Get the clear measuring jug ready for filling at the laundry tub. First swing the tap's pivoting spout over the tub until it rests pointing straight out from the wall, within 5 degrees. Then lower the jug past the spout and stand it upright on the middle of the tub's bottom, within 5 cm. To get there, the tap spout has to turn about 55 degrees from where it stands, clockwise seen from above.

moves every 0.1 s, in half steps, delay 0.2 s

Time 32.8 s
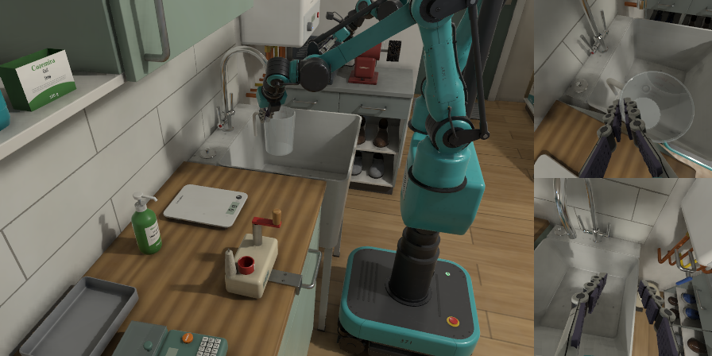C534 R550622658433572519527500596060e672546582 L500644568485580558596498527006e602548514

L551504626502512500500
L549516623502512500500
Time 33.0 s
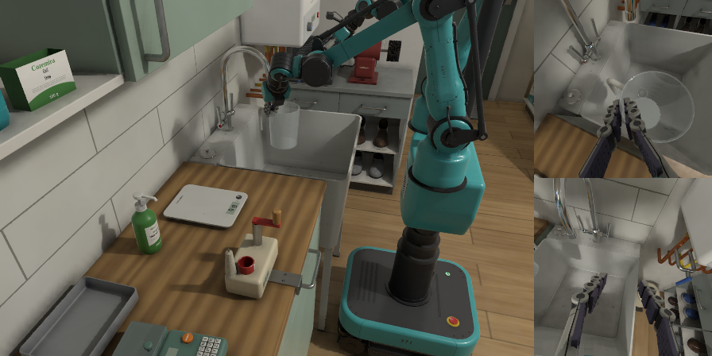C534 R550622658433572519527500596060e672546582 L505644580487580558597498524006e603548517

L546538617502514498500
L541556610502516498500
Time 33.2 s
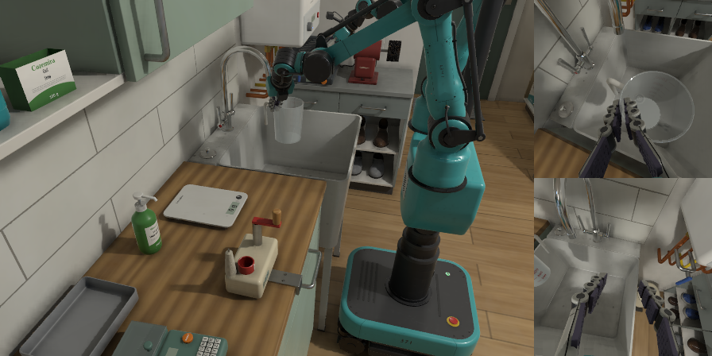C534 R550622658433572519528500596060e672546582 L508645588489580559598498521006e603548520

L533580595500516498500
L528600577500516500500
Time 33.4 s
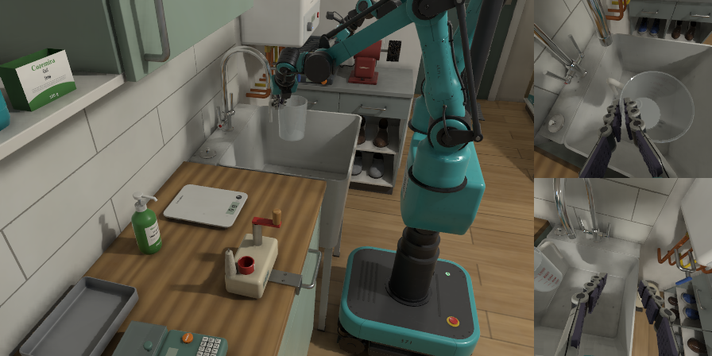C534 R550622658433572519528500596060e672546582 L511650598492580560599498517006e600550523

L519616556500516500500
L514624539500516500500
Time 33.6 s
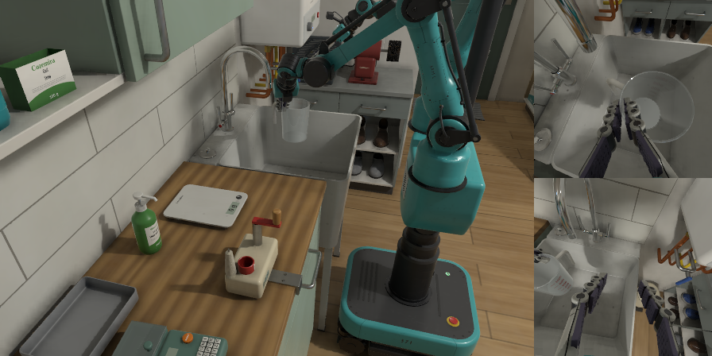C534 R550622658433572519527500596060e672546582 L514658606495580560599498512006e595553528

L508628526500514500500
L507630519500514500500
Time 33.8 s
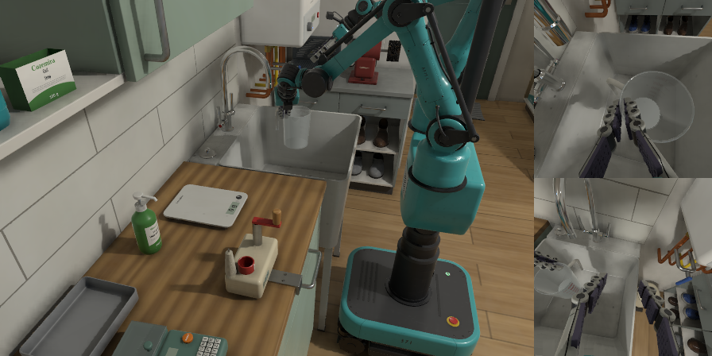C534 R550622658433572519527500596060e672546582 L515672610498580561600498506006e588557533

L505630517498514500500
L505630517498514500500
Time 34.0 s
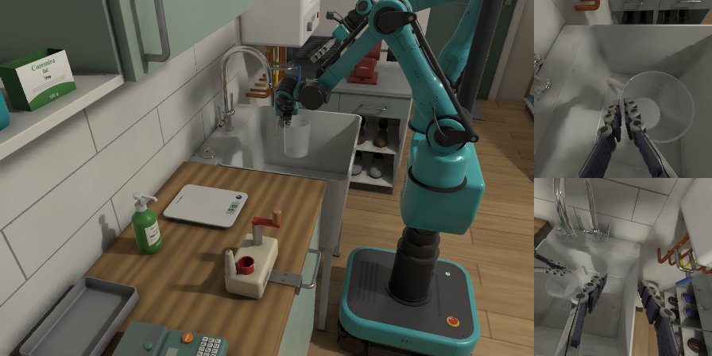C534 R550622658433572519527500596060e672546582 L516684612500579561600498502006e581564538

L505630517498514500500
L507630517498514500500
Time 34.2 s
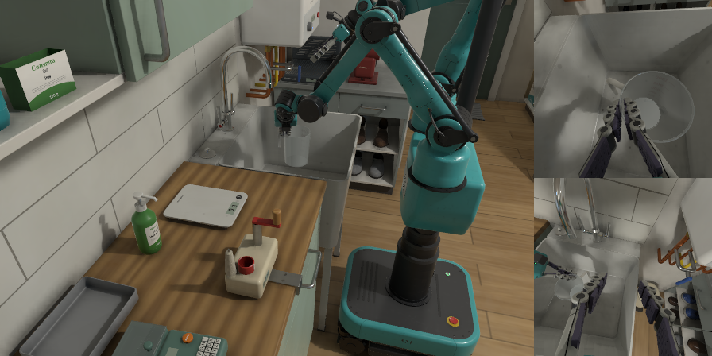C534 R550622658433572519527500596060e672546582 L516693614502580561600498499006e574571542

L505630517498514500500
L505628517500514498500
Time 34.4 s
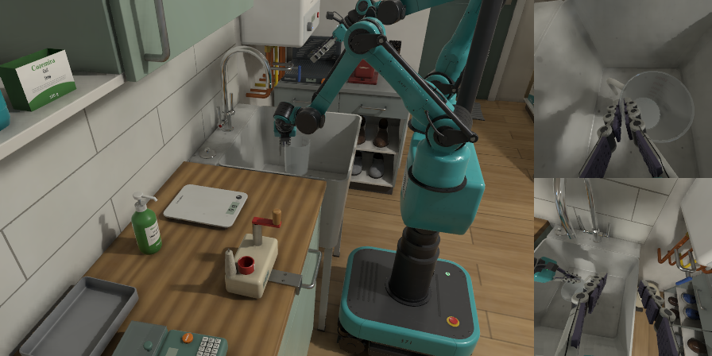C534 R550622658433572519527500596060e672546582 L516705615505580560600498495006e568580546

L506620515500514498500
L506604513500512500500
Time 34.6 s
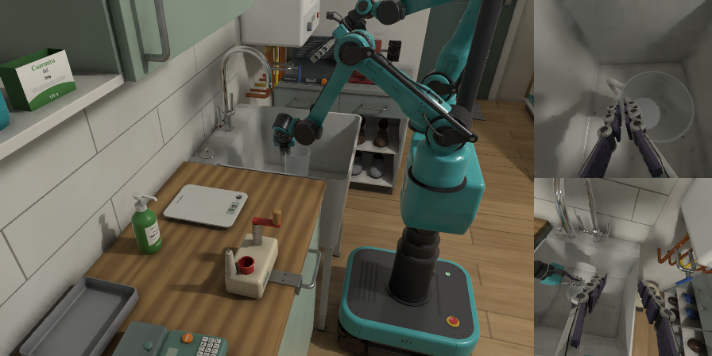C534 R550622658433572519527500596060e672546582 L517719618508580560599498490006e563590549

L505578509
L503554505498504500500
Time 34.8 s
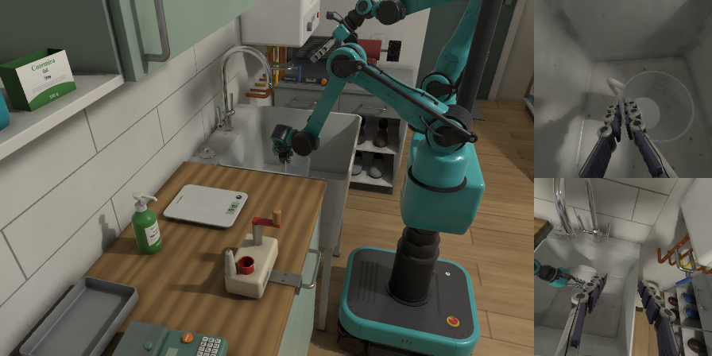C534 R550622658433572519527500596060e672546582 L517727619510579560599497487006e559600552

L502538500
L500532498
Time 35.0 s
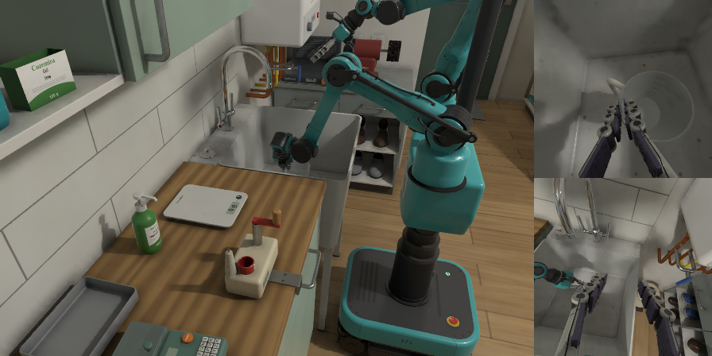C534 R550622658433572519527500596060e672546582 L517732619511580560599498485006e558605553

L500528498
L500522498
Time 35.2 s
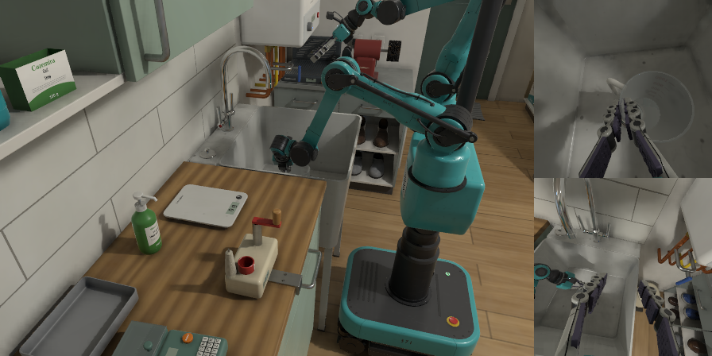C534 R550622658433572519527500596060e672546582 L517737619511580559599497485006e557608554

L500514498
hold
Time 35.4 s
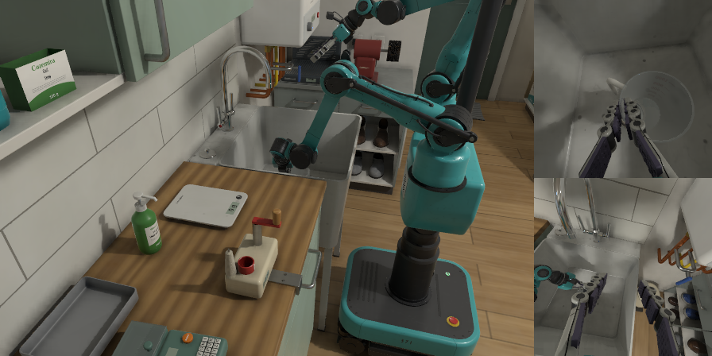C534 R550622658433572519527500596060e672546582 L517739619511580559599497485006e556610554

hold
hold
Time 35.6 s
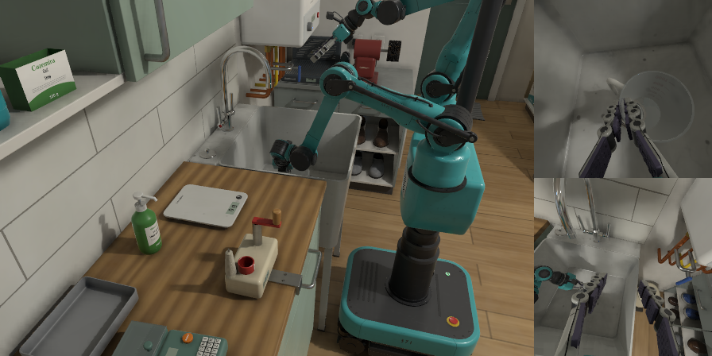C534 R550622658433572519527500596060e672546582 L517739619511580559599497485006e556611554

L500498498500500502516
L500496498500500502540
L501486496500500502540
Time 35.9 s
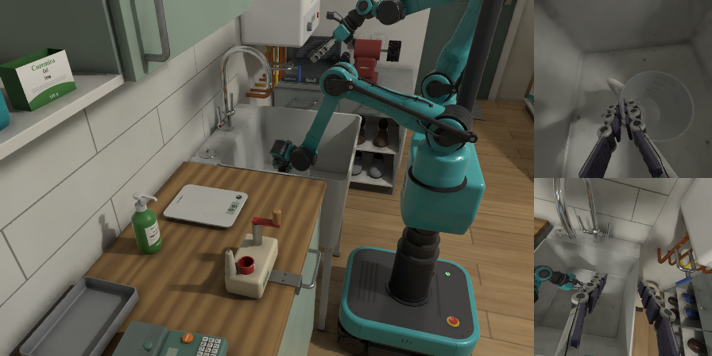C534 R550622658433572519527500596060e672546582 L517739619511580560599497485006e556611554

L501470492500500500540
L500448488500500500524
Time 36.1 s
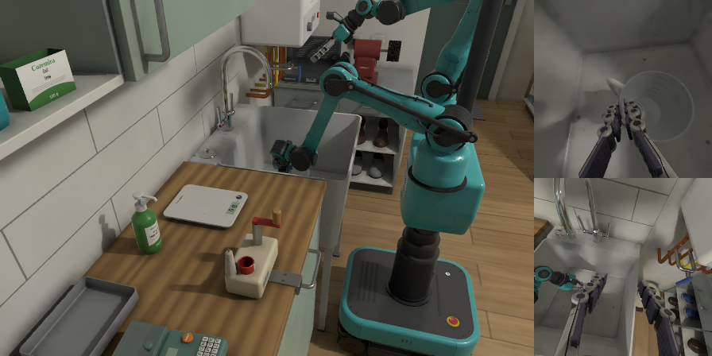C534 R550622658433572519527500596060e672546582 L517739619511580559599498485026e556610554

L499430484
L503420482
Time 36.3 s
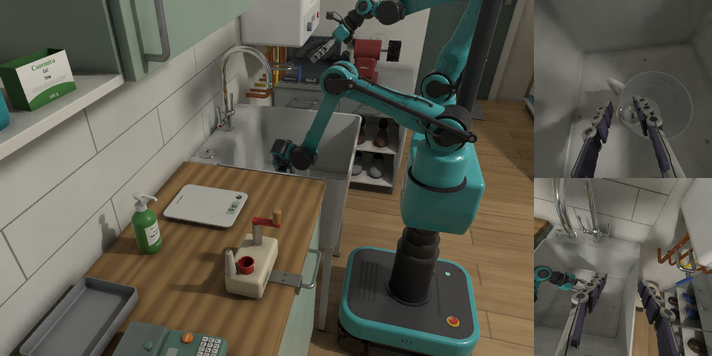C534 R550622658433572519527500596060e672546582 L517736619511580559599498485050e557607553

L509414479502498500540
L520404477504494499540
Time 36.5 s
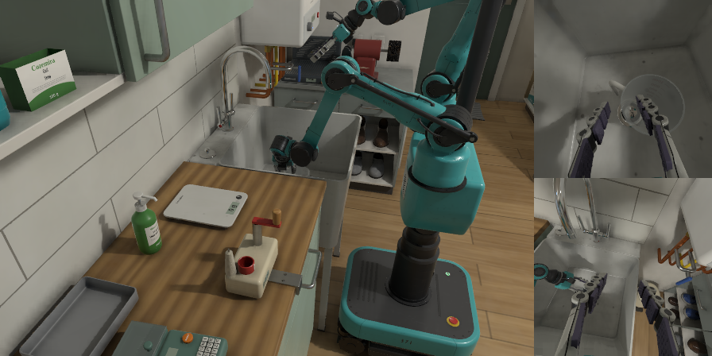C534 R550622658433572519527500596060e672546582 L517730617511580559599498485050e558601552

L531394473506490499540
L539386470508490499531
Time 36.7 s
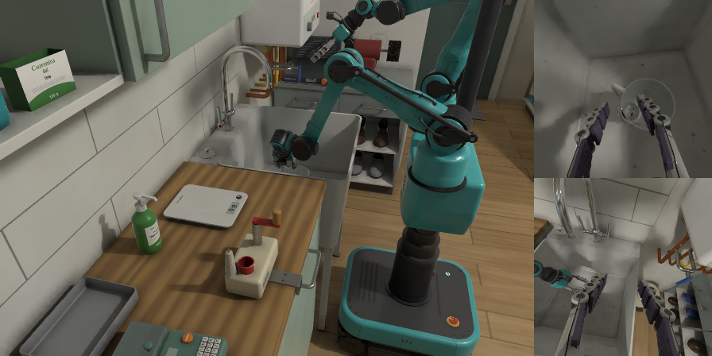C534 R550622658433572519527500596060e672546582 L518721615510579560599498486085e561594549

L546384469510490500500
L546382469510488500500
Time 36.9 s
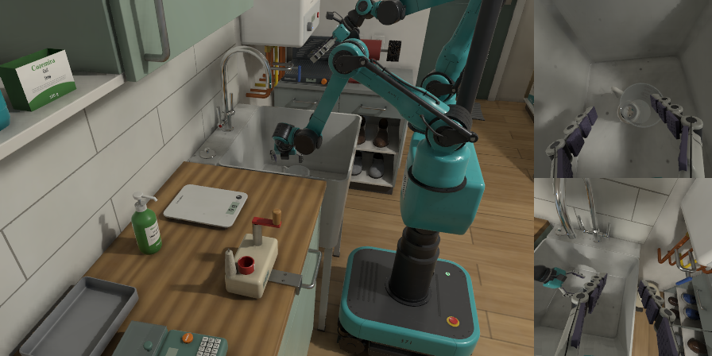C534 R550622658433572519527500596060e672546582 L521711613508578562599498490112e565585546

L546382469510488500500
L546382469510488500500
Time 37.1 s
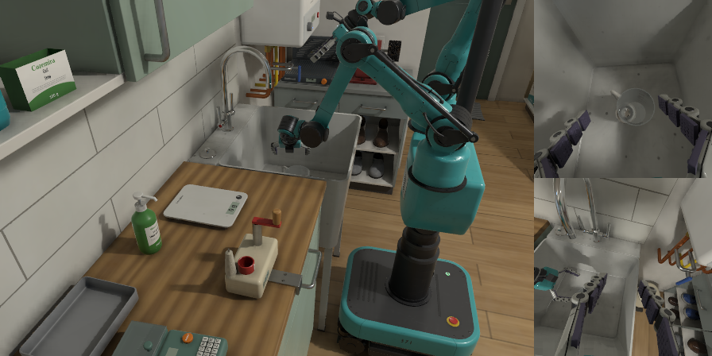C534 R550622658433572519527500596060e672546582 L524704611507577564600498492116e570576543

L546384469510488500500
L543390471510488502500
